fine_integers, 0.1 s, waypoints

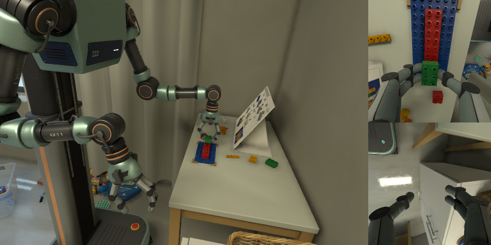R 333 -279 105, 34 -9 -94, 94 10 33, 62, tips 0 -40 146, 12 39 147, -12 39 147. L 490 287 59, -1 -1 -100, -100 0 1, 25, tips 0 22 145, 12 -21 147, -12 -21 146. Base. Camera 517 -716 569, -14 91 -40, 98 18 6
33310,-27872,10491,19041,20681,2401,6174,0,-3994,14566,1151,3890,14685,-1152,3890,14685,49008,28747,5932,22138,-22149,36,2546,0,2180,14507,1151,-2072,14652,-1152,-2078,14631,0,0,0

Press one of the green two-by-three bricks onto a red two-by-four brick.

33324,-27884,10481,19021,20729,2438,6173,0,-4001,14581,1152,3926,14688,-1151,3926,14688,48888,28689,4880,22047,-22339,15,1142,0,-345,13394,1152,-140,13922,-1152,-151,13901,-54,97,2
